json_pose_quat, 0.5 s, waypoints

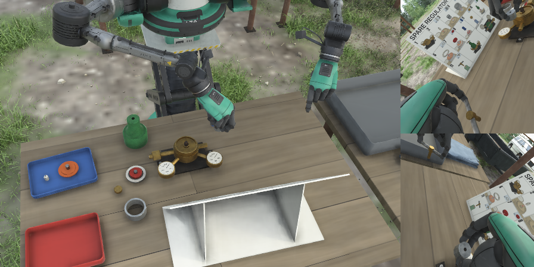R 527 -24 140, -1 0 -100, 68 74 -1, 19, tips 16 27 124, 24 62 126, 6 62 125, -10 42 56, -22 42 51. L 504 288 142, -1 0 -100, -82 58 1, 43, tips 15 -8 125, 15 -85 125, 6 -45 63, -10 -43 56, -22 -42 51. Base. Camera 1217 -322 982, -61 21 -76, 29 96 4
{"right": {"position": [0.527, -0.024, 0.140], "rotation": [0.005, -0.363, -0.932, 0.004], "gripper": 0.019, "thumb": [0.016, 0.027, 0.124], "index": [0.024, 0.062, 0.126], "middle": [0.006, 0.062, 0.125], "ring": [-0.010, 0.042, 0.056], "little": [-0.022, 0.042, 0.051]}, "left": {"position": [0.504, 0.288, 0.142], "rotation": [0.004, 0.461, -0.887, -0.002], "gripper": 0.043, "thumb": [0.015, -0.008, 0.125], "index": [0.015, -0.085, 0.125], "middle": [0.006, -0.045, 0.063], "ring": [-0.010, -0.043, 0.056], "little": [-0.022, -0.042, 0.051]}, "base": [0.000, 0.000, 0.000]}

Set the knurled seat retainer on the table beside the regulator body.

{"right": {"position": [0.528, 0.026, 0.110], "rotation": [0.003, -0.683, -0.731, 0.000], "gripper": 0.004, "thumb": [0.018, 0.045, 0.119], "index": [0.023, 0.050, 0.122], "middle": [0.006, 0.054, 0.122], "ring": [-0.011, 0.043, 0.056], "little": [-0.021, 0.041, 0.052]}, "left": {"gripper": 0.028, "thumb": [0.016, -0.021, 0.124], "index": [0.016, -0.073, 0.125], "ring": [-0.011, -0.044, 0.055], "little": [-0.021, -0.041, 0.051]}}
